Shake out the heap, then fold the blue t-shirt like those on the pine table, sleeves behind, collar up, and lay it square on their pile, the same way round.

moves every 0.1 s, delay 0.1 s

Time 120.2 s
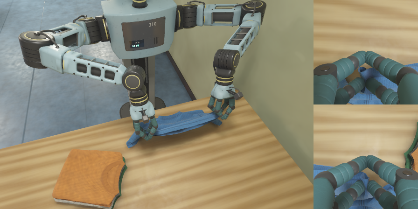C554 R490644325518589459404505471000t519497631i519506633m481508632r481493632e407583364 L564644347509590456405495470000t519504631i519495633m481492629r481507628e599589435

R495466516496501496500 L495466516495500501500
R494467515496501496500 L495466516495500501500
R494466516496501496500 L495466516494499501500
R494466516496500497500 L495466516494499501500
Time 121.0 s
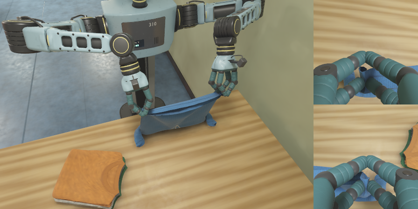C554 R487621335525583450405511471000t519497631i519506633m481507632r481493632e397576371 L561621357507583445405488470000t519504631i519495633m481492629r481507628e602586447

R494466516496501496500 L495466516494499501500
R494467516496500496500 L496466516494499501500
R495466515496500496500 L495466516495500501500
R494466515496500496500 L495466515495500501500
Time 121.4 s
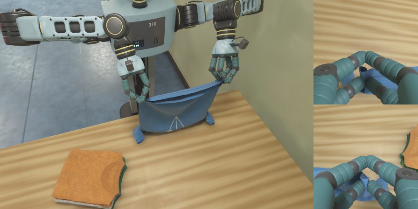C554 R485610340529579446405515471000t519497631i519506633m481507632r481493632e393573375 L559610362507579439406485470000t519504631i519495633m481492629r481507628e603584452

R495466515496501496500 L495467515495500501500
R495467513496501496500 L496467514494499501500
R495468511497501495500e494492510 L497468512494499502500
R496469509497501495500 L498468510495499503500
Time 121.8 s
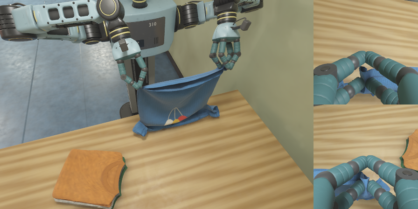C554 R483598344532575442406518471000t519497631i519506633m481507632r481493632e390571378 L558598366506575434406482471000t519504631i519495633m481492629r481507628e603583456

R496469509498501495500 L498468509495499503500
R496469509497501495500 L498468509495499503500
R496468509497501495500 L498469509495499502500
R496468508497501495500 L498469509495499503500
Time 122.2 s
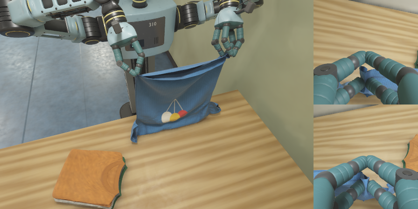C554 R482588347536571439407523471000t519497631i519506633m481507632r481493632e389568381 L558587369504571430407477471000t519504631i519495633m481492629r481507628e603582458

R496468508498501495500 L498469509495499502500
R496469508497501495500 L498468509495499503500e497492504
R496469509497501494500 L497468509495499503500e496490504
R496469509497501494500 L497468509495499503500
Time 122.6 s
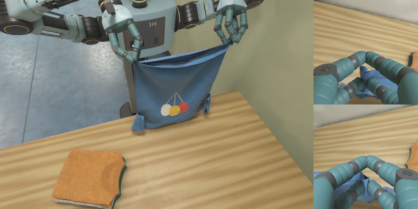C554 R481577349539567437408527472000t519497631i519506633m481507632r481493632e388567383 L557577372503567426408472471000t519504631i519495633m481492629r481507628e602580459

R496468509497501494500e499492509 L497468509494499503500
R496468508497501495500 L498469509494499502500
R496470508498501495500 L498470509495499502500
R497478507498501497500 L498478508
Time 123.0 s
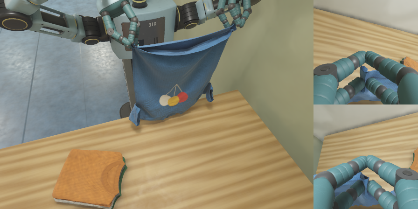C554 R480566352543562434410532472000t519497631i519506633m481507632r481493632e387564386 L556566374502562422410467472000t519504631i519495633m481492629r481507628e601577460

R498486506 L498486506498499501500
R498493505 L498493504
R498496504 L498496504
L499497503
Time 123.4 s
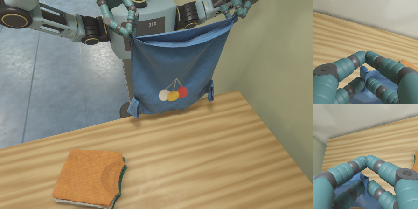C554 R480561353544560433410534472000t519497631i519506633m481507632r481493632e388563387 L556561376502560420410466472000t519504631i519495633m481492629r481507628e600575460

hold
R499499502
hold
hold
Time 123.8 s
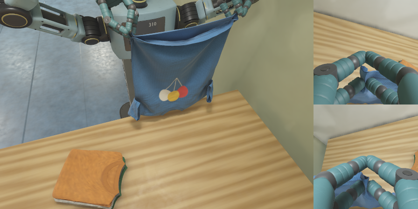C554 R479561354544560433410534472000t519497631i519506633m481507632r481493632e387563387 L556561377502560420410466472000t519504631i519495633m481492629r481507628e600575460

hold
hold
hold
hold
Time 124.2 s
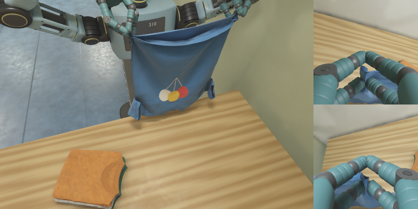C554 R479561354544560433410534472000t519497631i519506633m481507632r481493632e388563387 L556561377502560420410466472000t519504631i519495633m481492629r481507628e600575460

hold
hold
hold
hold
